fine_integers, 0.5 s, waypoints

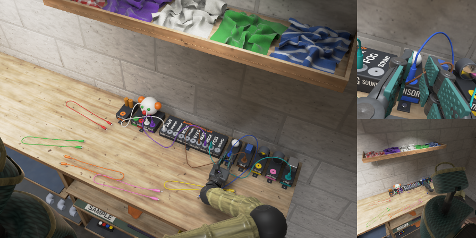R 832 -462 929, 99 -12 -5, -12 -99 -3, 21. Camera -117 -545 2249, 63 22 -75, 33 -94 0
83221,-46223,92915,22334,-1668,21202,2147

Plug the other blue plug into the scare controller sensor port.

75404,-43584,97765,27758,-5750,15154,2448
